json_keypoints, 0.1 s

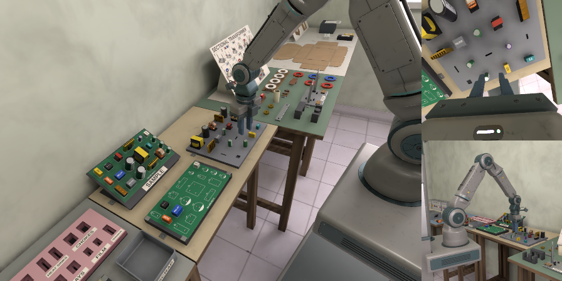R 520 39 877, 1 0 -100, -12 -99 -1, 32. Base. Camera 99 608 1398, 57 -53 -63, -73 -68 -9
{"arm": {"points": [519.2, 38.6, 996.8, 523.1, 64.8, 877.0, 516.6, 13.5, 876.7]}, "base": [0.0, 0.0, 0.000]}

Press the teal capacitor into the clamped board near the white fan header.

{"arm": {"points": [527.0, -19.8, 996.7, 525.0, 5.5, 876.6, 528.4, -46.1, 876.8]}}
